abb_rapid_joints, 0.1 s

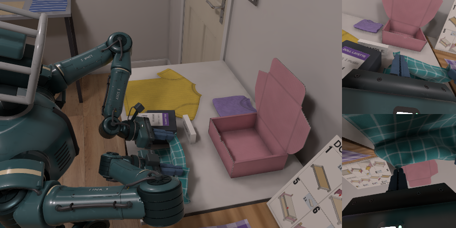R joints 103 21 -122 136 -163 101 -56, 449 -74 97, 95 0 -32, 0 100 -1, 2. L joints 106 23 -124 135 17 -96 125, 460 84 99, 95 -1 -33, -1 -100 1, 2. Torso joints 253. Base. Camera 249 -710 830, 20 76 -61, 97 -23 3
T_ROB_R: MoveAbsJ [103.4,20.9,-121.6,135.5,-162.5,101.0,-56.1], vmax, fine, tool0;
T_ROB_R: g_MoveTo 1.5;
T_ROB_L: MoveAbsJ [106.1,23.3,-124.0,135.3,17.1,-96.4,125.0], vmax, fine, tool0;
T_ROB_L: g_MoveTo 1.7;
Set_torso [252.6];
Set_base [0.0,0.0,0.0];

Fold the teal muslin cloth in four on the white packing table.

T_ROB_R: MoveAbsJ [104.7,15.9,-127.4,136.0,-163.9,104.1,-48.9], vmax, fine, tool0;
T_ROB_R: g_MoveTo 0.0;
T_ROB_L: MoveAbsJ [103.3,21.0,-126.5,135.9,12.6,-101.2,127.8], vmax, fine, tool0;
T_ROB_L: g_MoveTo 0.0;
